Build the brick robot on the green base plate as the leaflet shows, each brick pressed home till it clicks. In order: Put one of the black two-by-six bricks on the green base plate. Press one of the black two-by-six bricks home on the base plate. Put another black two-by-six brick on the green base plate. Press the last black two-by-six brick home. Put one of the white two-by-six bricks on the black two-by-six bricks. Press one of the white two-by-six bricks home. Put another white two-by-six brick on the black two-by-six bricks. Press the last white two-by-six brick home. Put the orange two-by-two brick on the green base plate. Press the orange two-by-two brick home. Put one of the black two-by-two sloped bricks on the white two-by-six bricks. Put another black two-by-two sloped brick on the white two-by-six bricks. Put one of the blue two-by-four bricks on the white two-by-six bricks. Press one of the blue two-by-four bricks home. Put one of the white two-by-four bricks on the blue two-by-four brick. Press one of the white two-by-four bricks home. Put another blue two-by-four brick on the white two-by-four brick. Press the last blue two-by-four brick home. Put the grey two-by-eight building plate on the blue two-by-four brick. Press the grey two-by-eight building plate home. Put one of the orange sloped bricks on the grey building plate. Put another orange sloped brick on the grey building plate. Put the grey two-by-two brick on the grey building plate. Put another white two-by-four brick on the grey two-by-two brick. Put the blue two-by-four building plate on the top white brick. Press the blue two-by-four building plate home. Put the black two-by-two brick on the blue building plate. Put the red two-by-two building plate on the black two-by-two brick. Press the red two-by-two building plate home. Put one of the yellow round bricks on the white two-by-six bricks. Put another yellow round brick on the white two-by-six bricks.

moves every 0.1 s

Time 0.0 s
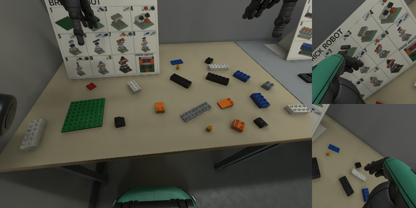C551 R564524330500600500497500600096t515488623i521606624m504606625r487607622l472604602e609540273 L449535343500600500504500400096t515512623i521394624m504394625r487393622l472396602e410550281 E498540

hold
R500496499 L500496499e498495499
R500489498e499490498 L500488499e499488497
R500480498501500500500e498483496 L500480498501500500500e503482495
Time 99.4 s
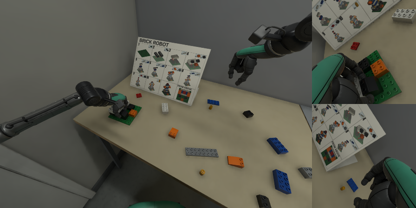C545 R574560341501600500487500599015t515525625i515568625m506544575r490540567l478539560e625532251 L458608344498600501463500407020t514477624i515429625m506455563r490457555l478458551e389562261 E498540

L509473498500497500500t500502500m500501503r500502502l500501502
L524474495500492500500m500501507r500501504l500501503
L537480492499488500500m500501507r500502507l501502506
L545486490499486500500i500499501m500500506r500501506l500501504
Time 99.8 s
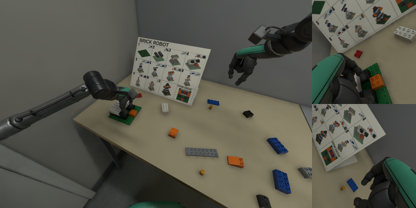C545 R574560341501600500487500599015t515525625i515568625m506544575r490540567l478539560e625532251 L470598341498600500476500403021t514478624i515429625m506457570r490459561l478460555e393562267 E498540

L549491489500485500500m500500502r500501503l500500502e536509530
L551494489500484500500m500500502r500500502l500500502e542508530
L548497490500485500500t501500501m500500502r500500502
L545499490500487500500
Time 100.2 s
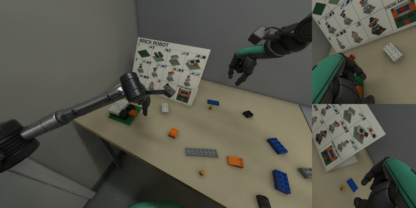C545 R574560341501600500487500599015t515525625i515568625m506544575r490540567l478539560e625532251 L491596337499600500499500400022t515479624i515427626m506457572r490459564l478460558e411567280 E498540

L537505491500489500500m500500502r500500502l500500502
L528512494500490500500
L517512496500493500500l501500501
L507505498
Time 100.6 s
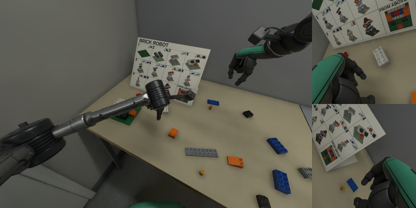C545 R574560341501600500487500599015t515525625i515568625m506544575r490540567l478539560e625532251 L502600334499600500512500401021t515478625i515427626m506457574r490459566l479460559e424570284 E498540

L501501499
hold
hold
B499500497
B497501488
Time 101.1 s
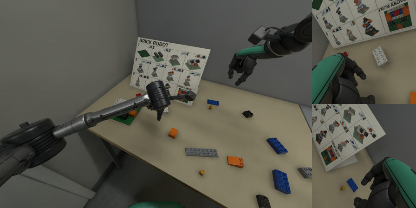C545 R574560341501600500487500599015t515525625i515568625m506544575r490540567l478539560e625532250 L502600334499600500512500401021t515478625i515427626m506457574r490459566l479460559e425570284 E498540

B494501475
B490502463
B487502453
B485503443
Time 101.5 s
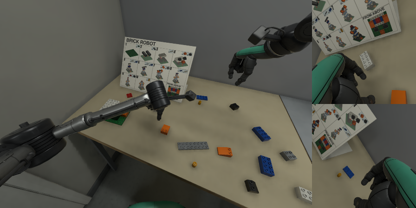C545 R574560341501600500487500599015t515525625i515568625m506544575r490540567l478539560e625532250 L502600334499600500512500401021t515478625i515427626m506457574r490459566l479460559e425570283 E498540

B484504435
B482504429
B481504426
B481504424
